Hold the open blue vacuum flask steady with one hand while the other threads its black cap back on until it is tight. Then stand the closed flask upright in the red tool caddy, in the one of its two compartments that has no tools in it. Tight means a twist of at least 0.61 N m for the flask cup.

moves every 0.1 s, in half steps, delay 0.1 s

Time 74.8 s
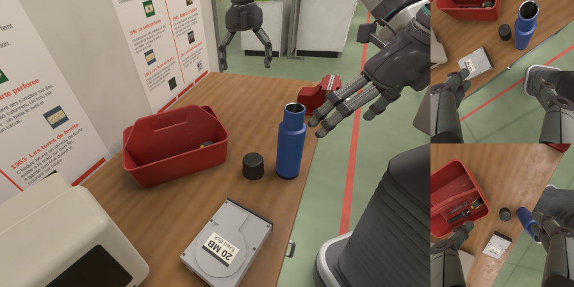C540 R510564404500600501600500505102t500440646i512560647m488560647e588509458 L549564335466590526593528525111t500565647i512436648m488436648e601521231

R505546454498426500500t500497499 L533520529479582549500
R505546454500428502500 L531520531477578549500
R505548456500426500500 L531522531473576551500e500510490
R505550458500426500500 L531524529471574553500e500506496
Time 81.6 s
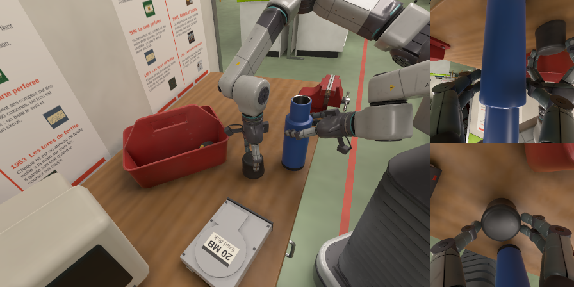C540 R512625382499600500488500599066t500455645i512539646m488538646e563526451 L547607387450550571418500442066t500544645i512460646m488460646e591512278

R518396500502434498500t500512499i500490499m500491499 Li500522497m500521497
R520400502502420498500t500518498i500485498m500486498
R518410502502414500500t500516498i500487498m500488498 Lt500474495
R516416502500410500500
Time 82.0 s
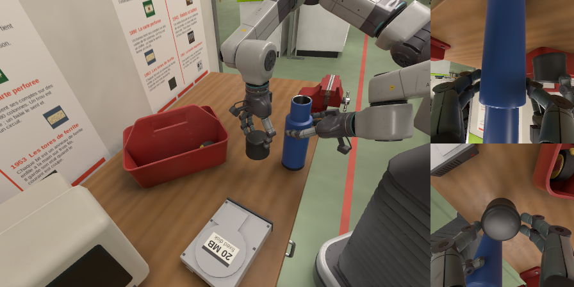C540 R516604382499600500436499577065t500456645i512539646m488537646e570524456 L548607387450550571418500442065t500543645i512460647m488461647e591512278

R514422502500412498500t500513499i500489499m500490499e512504514
R514422502502412498500t500511499i500490499m500491499e508504510
R516422500502410500500t500510499i500491499
R518422502500410500500m500492499
